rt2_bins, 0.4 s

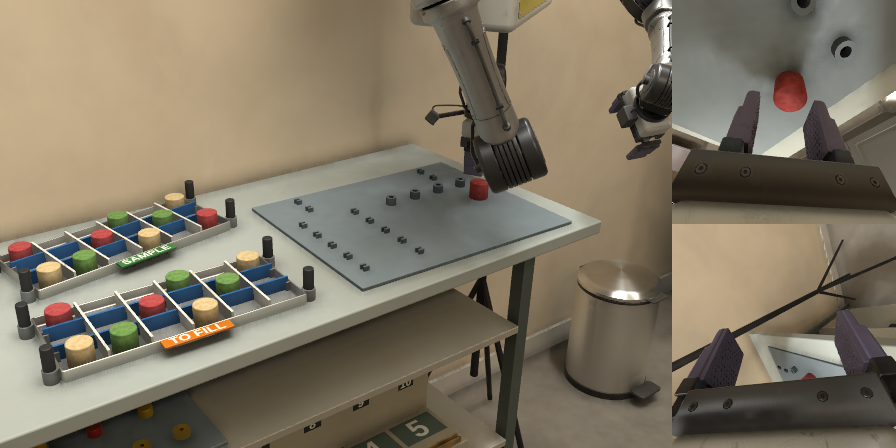R -250 -231 160, 37 -62 -69, -49 50 -71, 94. L 21 -115 82, 1 0 -100, -1 -100 0, 46. Base. Camera -371 1382 644, 39 -82 -42, -90 -43 0

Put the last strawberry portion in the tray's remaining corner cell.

0 128 128 128 128 128 128 0 125 122 122 127 129 127 130 128 128 128
